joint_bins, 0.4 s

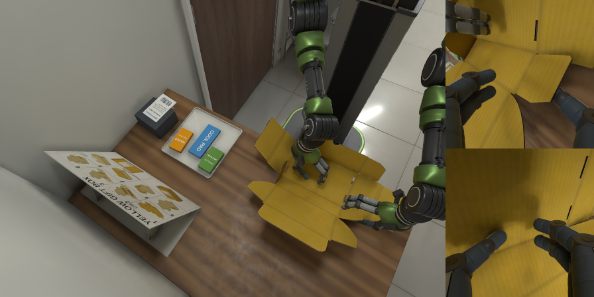R joints -35 14 65 -17 -76 -52, 495 83 30, 15 47 -87, -13 88 45, 33, tips 0 -25 145, 12 25 147, -12 25 147. L joints 15 14 68 6 -76 -106, 555 238 72, 11 -70 -71, 8 72 -69, 61, tips 0 40 146, 12 -37 146, -12 -37 146. Torso joints 835. Base. Camera 930 103 979, -34 -32 -88, -55 83 -9

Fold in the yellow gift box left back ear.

128 128 127 128 128 128 103 128 126 128 128 128 128 128 128 128 125 118 143 146 107 132 121 128 128 128 128 128 128 128 128 128 128 128 128 128
